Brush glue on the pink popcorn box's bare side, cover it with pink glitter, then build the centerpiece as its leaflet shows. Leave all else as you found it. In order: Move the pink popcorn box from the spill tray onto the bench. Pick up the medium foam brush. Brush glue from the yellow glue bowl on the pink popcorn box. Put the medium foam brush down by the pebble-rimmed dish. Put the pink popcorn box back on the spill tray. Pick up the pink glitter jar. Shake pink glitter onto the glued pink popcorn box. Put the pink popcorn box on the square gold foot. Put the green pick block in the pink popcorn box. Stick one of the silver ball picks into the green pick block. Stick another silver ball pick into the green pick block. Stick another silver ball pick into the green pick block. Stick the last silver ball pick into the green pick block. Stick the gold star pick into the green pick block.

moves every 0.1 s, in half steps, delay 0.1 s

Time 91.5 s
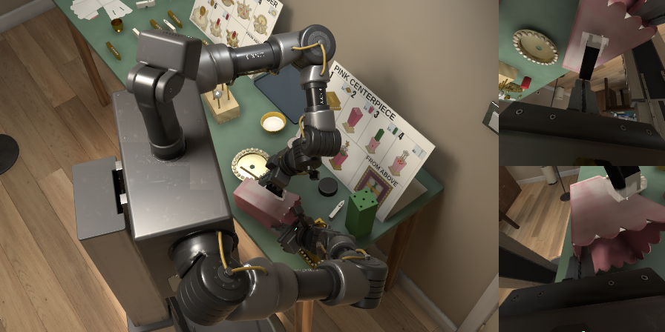C555 R495883462437556554565500576002e542795380 L482855486444581516465494407003e521761522

L390524553502516499500e467552535
L395522551502516499500e462558533
L400522547502516499500
L425526534500514500500
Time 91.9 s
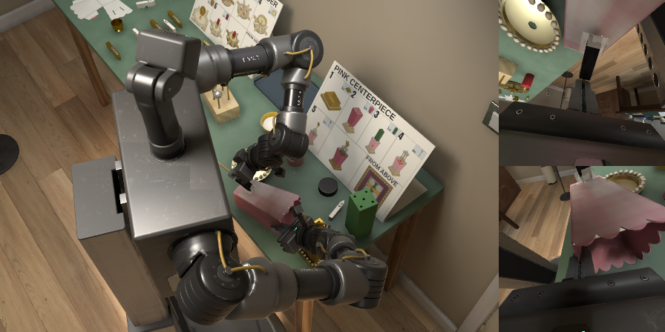C555 R495883462437557554565500576002e542795380 L460860497446581524454495411003e514772528

L453530521500508500500
L480522510
hold
L500500500
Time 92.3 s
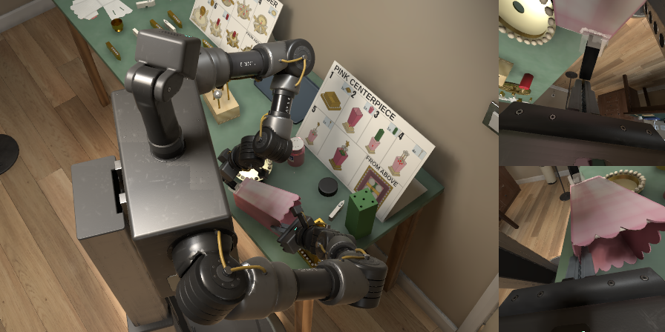C555 R495883462438557554565500576002e542795380 L454864499447581525451495413003e511777529

hold
L500500500
L503500497
L508500493
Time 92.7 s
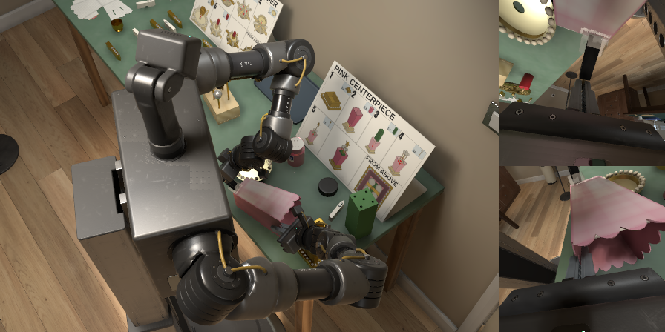C555 R495883462438557554565500576002e542795380 L454864499447581525451495413003e511777529

L512498487502498499500
L515498483500496500500
L521496477498492501500
L532494468498486501500
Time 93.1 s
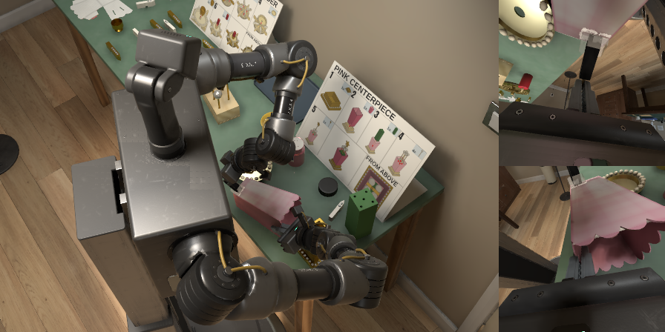C555 R496883462438557554565500576002e542795380 L457864496446581524454495412003e512776527

L539492458498484501500
L542492455497482503500
L541492453496482502500
L543492452496482500500
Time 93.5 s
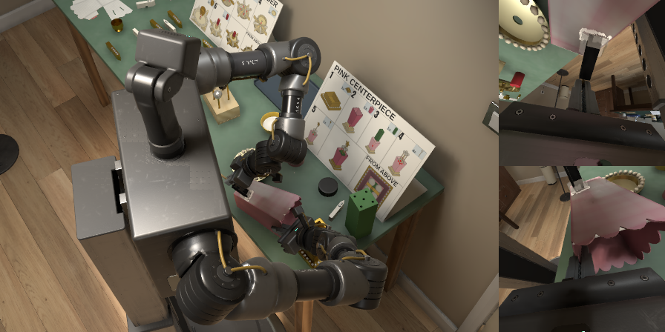C555 R496883461438556554565500576002e542795380 L465862488442580516465494407003e514773526

L542490455496484502500
L542492455496484502500
L541492453496484502500
L543492452496484500500
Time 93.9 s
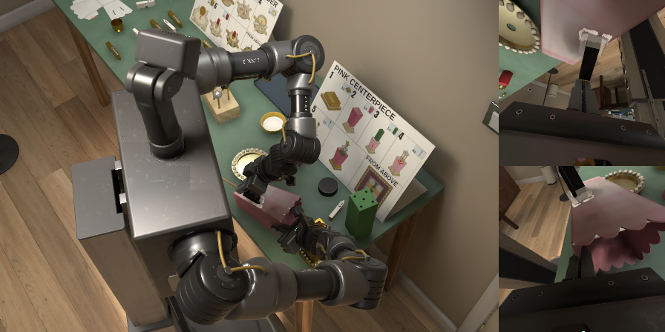C555 R496883461438557554566500575002e542795380 L472860480440579509475492404003e516771524

L544490454496484502500
L545490456498486501500
L544492459497490499500
L544492459
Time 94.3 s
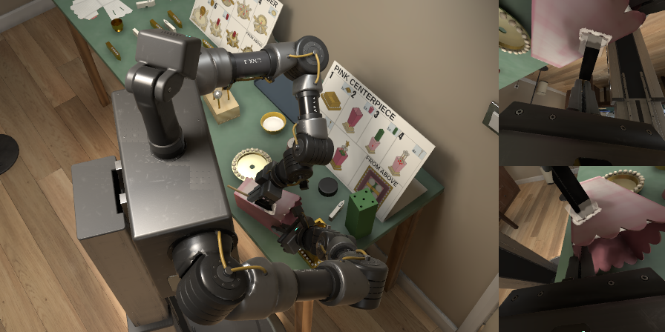C555 R496883462438556554566500576002e542795380 L481858470439579501486490401003e519769520

L534494471
L519498484
hold
hold
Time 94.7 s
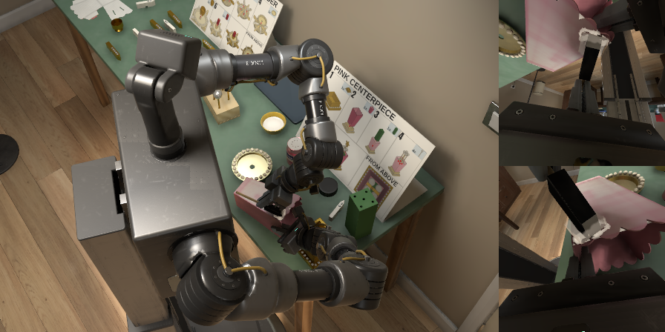C555 R496883461438556554566500576002e542795380 L486857466439579500487490401003e521768516

hold
L487490516500504500500
L472480537500510500500
L451492570501518497500
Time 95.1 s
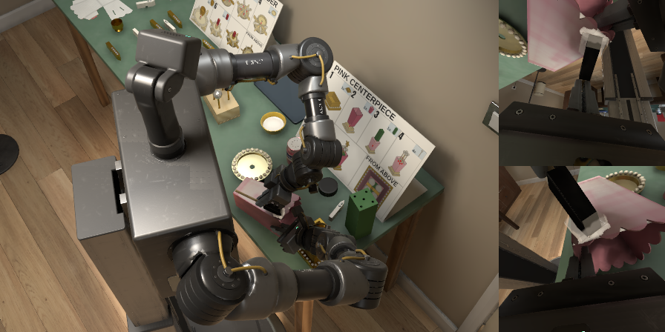C555 R495883462437556554565500576002e542795380 L484855469439579502484490402003e520767519

L437510595503526497500
L429522607504530498500
L429524607506530498500e472512542
L432522603505528496500
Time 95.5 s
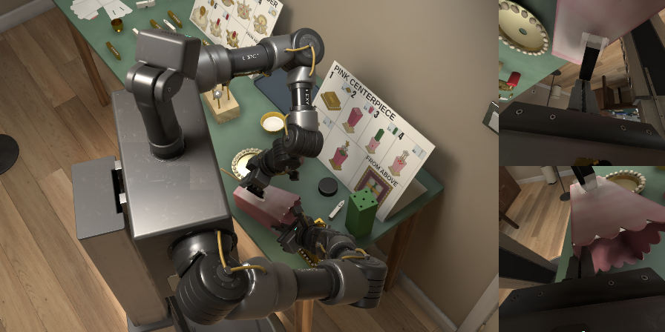C555 R495883462438557554565500576002e542795380 L470858489443581515465493407003e515769528

L436522597505528496500
L452528573504522498500
L469530547502514499500
L487520522
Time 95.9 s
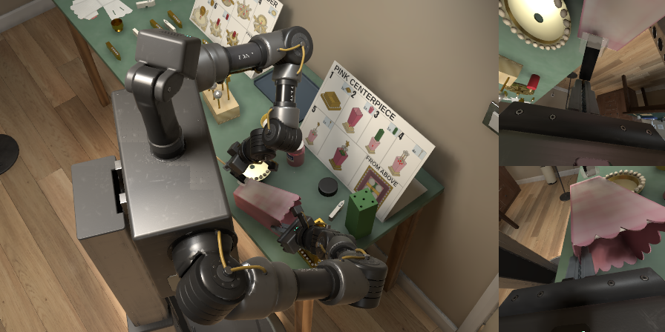C555 R495883462438557554565500576002e542795380 L460864505447581525451495413003e508773535

hold
hold
hold
hold
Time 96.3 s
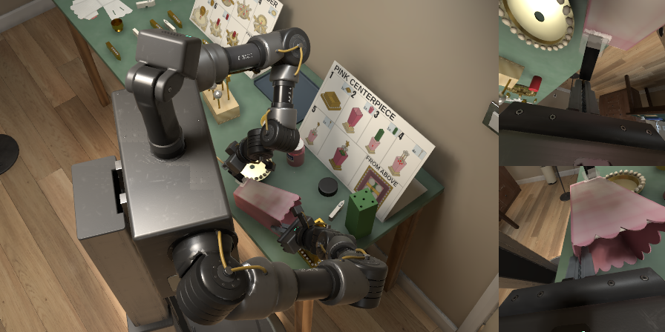C555 R495883462438557554565500576002e542795380 L460865506447581526450495413003e508773535

L501500497
L506498493
L511498489502500499500
L516498487502498499500
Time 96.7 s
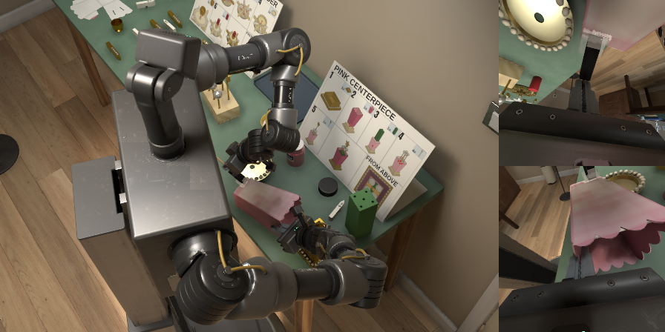C555 R495883462438557554565500576002e542795380 L461864505448581526450496413003e509773534

L525498481500496500500
L534494473498492501500
L543492468498492501500
L546492464498492501500
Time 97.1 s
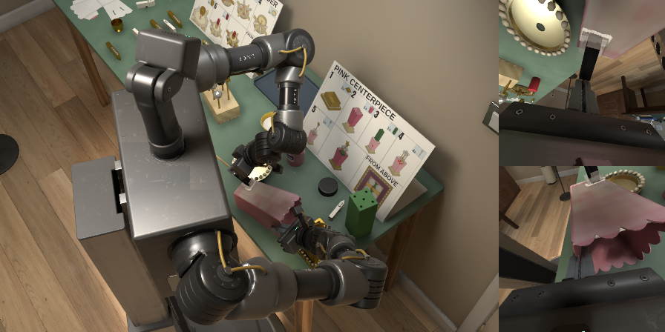C555 R495883462438556554565500576002e542795380 L467863500446581523454495411003e511771532

L546492464498492501500
L548492463497492499500
L548490463497492499500
L546490464498492501500
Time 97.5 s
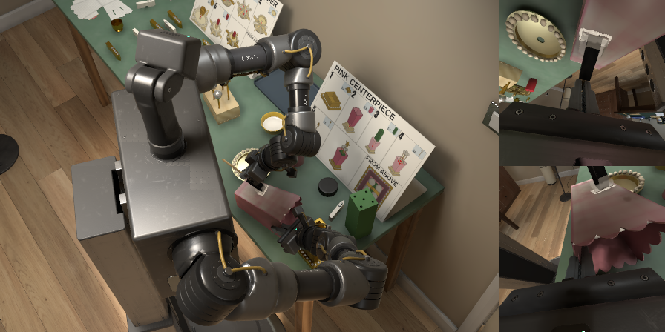C555 R496883461438556554566500575002e542795380 L476861493445581520460495409003e515769527

L546490464498492501500
L546492464497492499500
L547492466498492501500
L547492466498494501500
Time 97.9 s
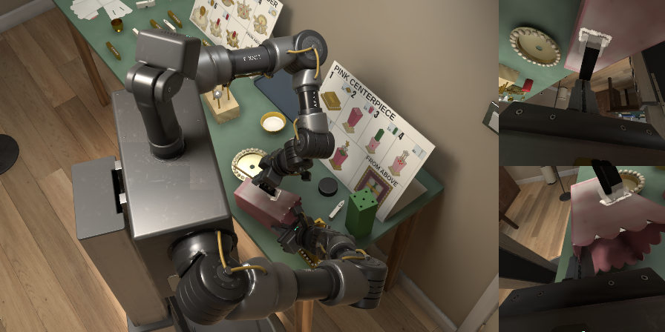C555 R496883462438557554566500575002e542795380 L485859486443581516465493406003e519766523

L549492465498496501500
L549492465
L539494473
L523498487
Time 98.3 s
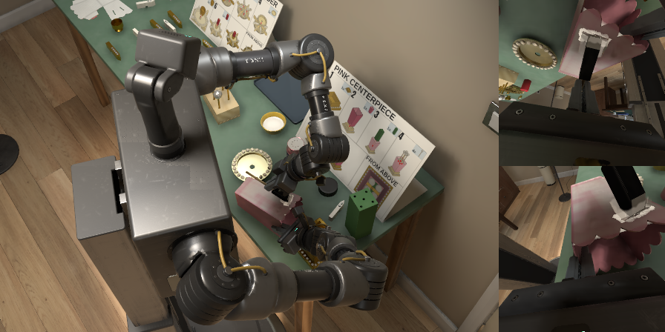C555 R496883461438556555566500575002e542795379 L494857480442580514467493406003e522765516

L507500497499500498500
hold
hold
L482490509499502498500e500484511
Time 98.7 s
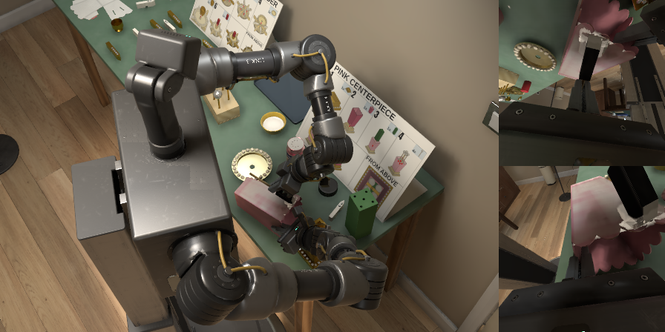C555 R496883462438556555566500575002e542795380 L495857479442581514467493406003e523764516

L463480519500504500500e499470520
L430490535500508500500e490486530
L405508547502512499500
L391520555502514499500
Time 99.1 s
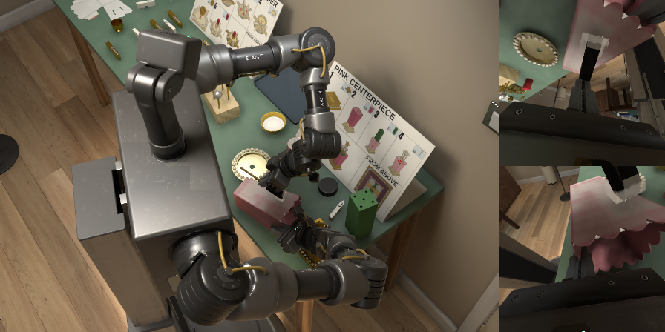C555 R495883462437556554565500576002e542795380 L482856486444581517462494408003e521762521

L393522554502514499500
L394522552502514499500
L400522547502514499500
L424526537502510499500
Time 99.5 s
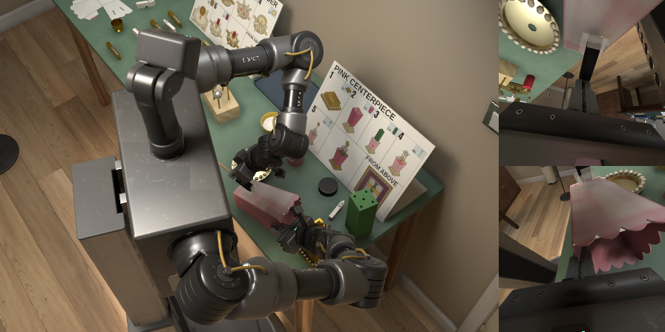C555 R495883462437556554565500576002e542795380 L461861496447581524453495412003e514772528

L453528523502506499500
L479520511
hold
hold
